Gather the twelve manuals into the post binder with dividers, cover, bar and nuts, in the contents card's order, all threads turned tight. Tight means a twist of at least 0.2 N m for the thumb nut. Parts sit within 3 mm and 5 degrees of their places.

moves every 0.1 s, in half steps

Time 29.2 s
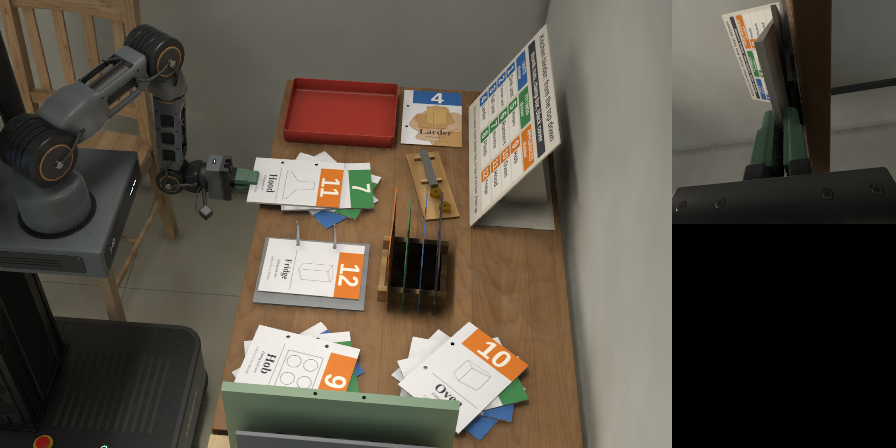C546 R453857632600500491500600500005e404773637

hold
hold
R501494498
R503482499
R506462499
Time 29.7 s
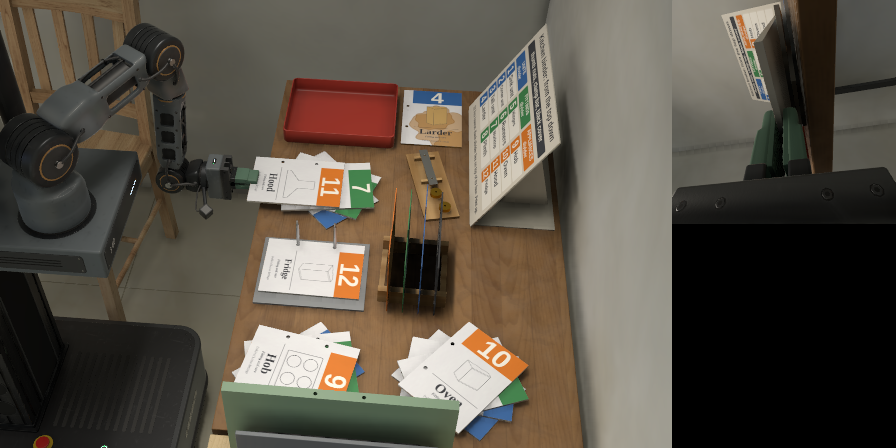C546 R453856632600501492499600500004e404771637

R509438497501500498500
R517422480
R521416456
R522432429
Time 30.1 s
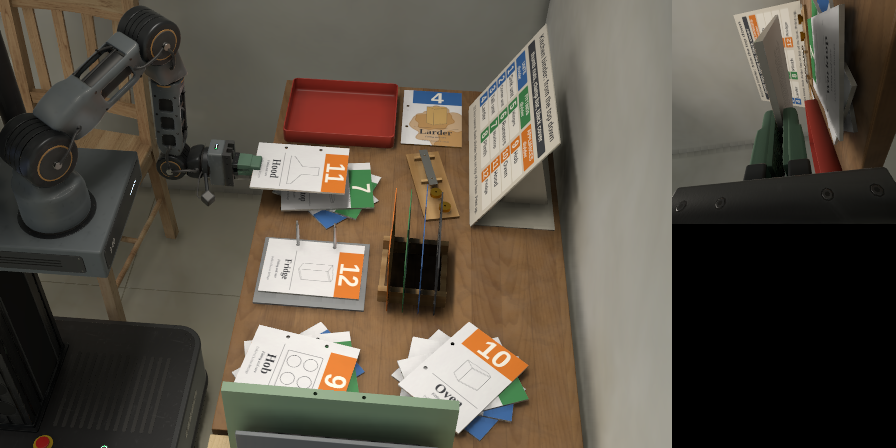C546 R457841627600501492499600500004e405756630

R519460405
R517482392
R518492388
R517496389
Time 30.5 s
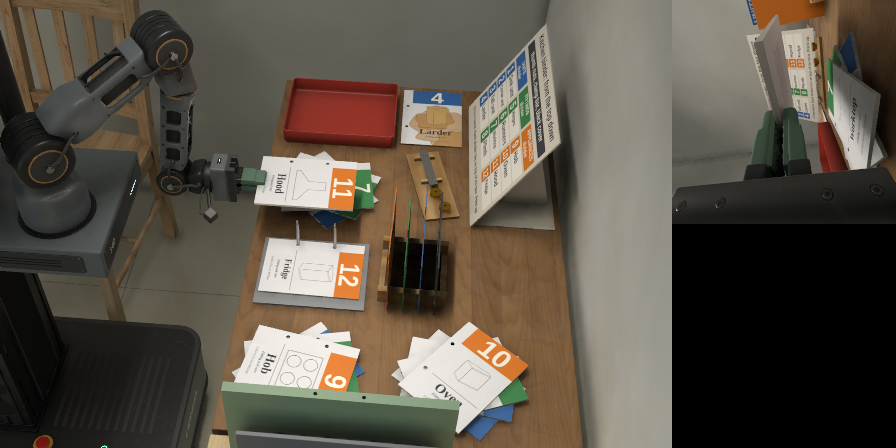C546 R461835605600500492500600500004e416750612

R515498388
R515500388
R513500392
R510502407499504497500
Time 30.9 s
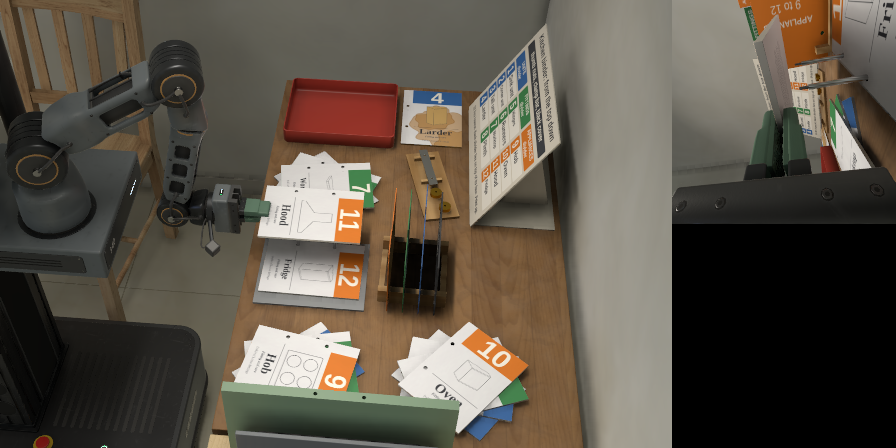C546 R464835582600500492500600500004e425751588

R504508424
R501512446
R499512464500500500500
R498508477
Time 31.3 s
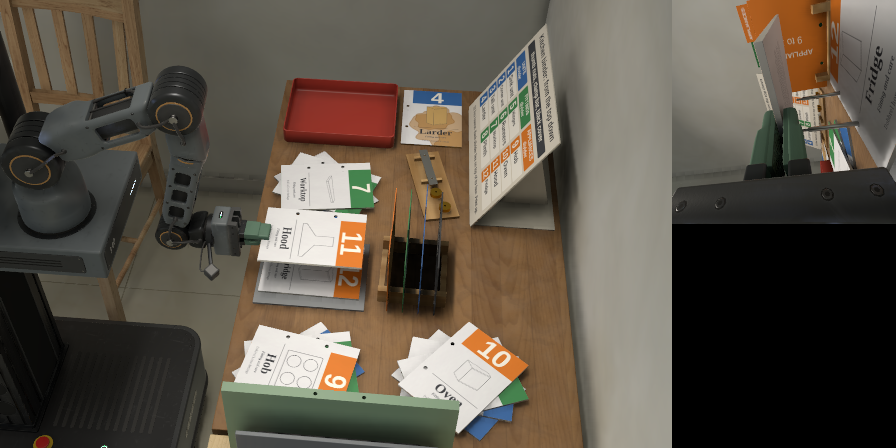C546 R464837569600500491500600500004e427753574

hold
hold
hold
R500506500
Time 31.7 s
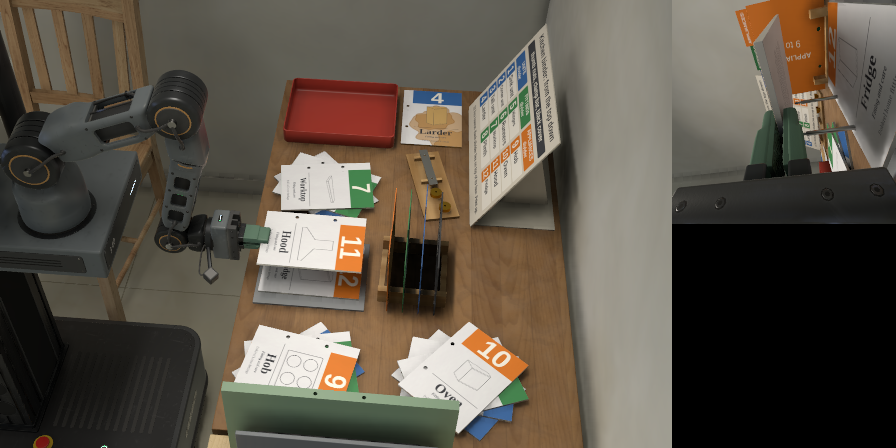C546 R464838568600500491500600500004e427754572

R498514499499500497500
R500520500
R500522500
R500520500
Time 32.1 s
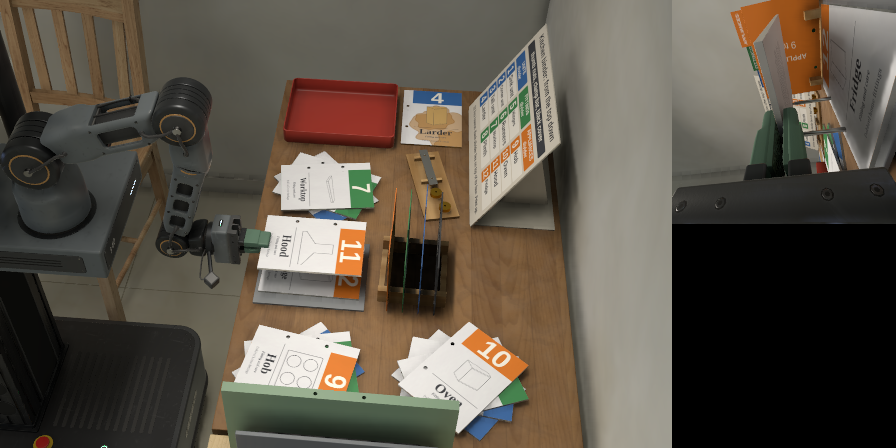C546 R464841568600499491501600500004e429758572

R500516500
R500510500
hold
hold
